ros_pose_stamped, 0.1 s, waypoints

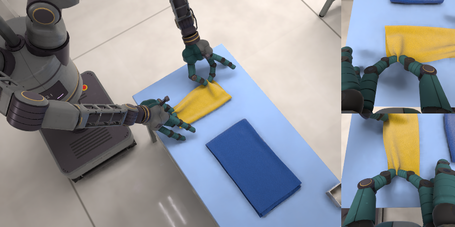R 525 470 820, 1 61 -79, 100 0 1, 1, tips 0 -21 230, 37 137 228, 0 8 228, -37 132 229. L 464 727 822, 61 0 -79, 1 -100 1, 2, tips 0 17 231, 37 -150 218, 0 -13 234, -37 -151 217. Camera 1093 176 2396, -34 17 -93, 54 84 -5
right_pose: {position: {x: 0.5249, y: 0.4698, z: 0.8199}, orientation: {x: -0.668, y: -0.670, z: -0.234, w: 0.224}}
right_gripper: {position: 0.0008}
right_thumb: {thumb_x: 0.0000, thumb_y: -0.0207, thumb_z: 0.2303}
right_index: {index_x: 0.0368, index_y: 0.1368, index_z: 0.2276}
right_middle: {middle_x: 0.0000, middle_y: 0.0084, middle_z: 0.2283}
right_ring: {ring_x: -0.0368, ring_y: 0.1322, ring_z: 0.2287}
left_pose: {position: {x: 0.4642, y: 0.7267, z: 0.8222}, orientation: {x: 0.947, y: 0.009, z: 0.321, w: 0.004}}
left_gripper: {position: 0.0017}
left_thumb: {thumb_x: 0.0000, thumb_y: 0.0169, thumb_z: 0.2313}
left_index: {index_x: 0.0368, index_y: -0.1505, index_z: 0.2177}
left_middle: {middle_x: 0.0000, middle_y: -0.0130, middle_z: 0.2335}
left_ring: {ring_x: -0.0368, ring_y: -0.1509, ring_z: 0.2174}

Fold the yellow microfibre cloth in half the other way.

right_pose: {position: {x: 0.5264, y: 0.4688, z: 0.8359}, orientation: {x: -0.673, y: -0.664, z: -0.228, w: 0.232}}
right_gripper: {position: 0.0000}
right_thumb: {thumb_x: 0.0000, thumb_y: 0.0003, thumb_z: 0.2213}
right_index: {index_x: 0.0369, index_y: 0.1427, index_z: 0.2237}
right_middle: {middle_x: 0.0000, middle_y: -0.0146, middle_z: 0.2183}
right_ring: {ring_x: -0.0369, ring_y: 0.1242, ring_z: 0.2317}
left_pose: {position: {x: 0.4667, y: 0.7273, z: 0.8362}, orientation: {x: 0.946, y: 0.010, z: 0.324, w: 0.003}}
left_gripper: {position: 0.0000}
left_thumb: {thumb_x: 0.0000, thumb_y: -0.0050, thumb_z: 0.2213}
left_index: {index_x: 0.0369, index_y: -0.1394, index_z: 0.2247}
left_middle: {middle_x: 0.0000, middle_y: 0.0200, middle_z: 0.2165}
left_ring: {ring_x: -0.0369, ring_y: -0.1399, ring_z: 0.2244}
